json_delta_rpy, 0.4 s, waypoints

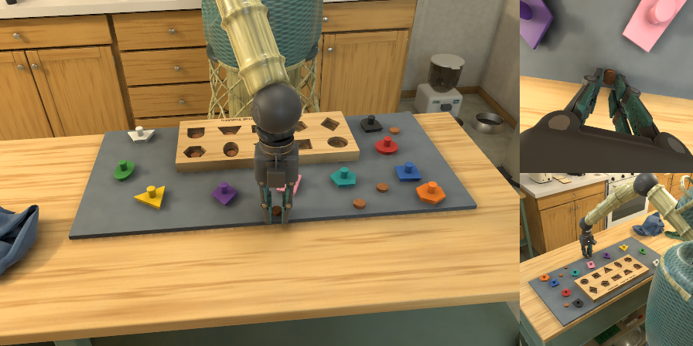R 828 50 35, 0 0 -100, 2 100 0, 21. Base. Camera 1520 51 645, -80 -4 -60, -3 100 -2

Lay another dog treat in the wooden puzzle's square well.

{"arm": {"position": {"x": -3.5, "y": 1.4, "z": 13.2}, "rotation": {"roll": -0.1, "pitch": 0.0, "yaw": 0.0}, "grip": 0.16}, "base": {"forward": 0.1, "left": 0.0, "turn_left": 0.0}}
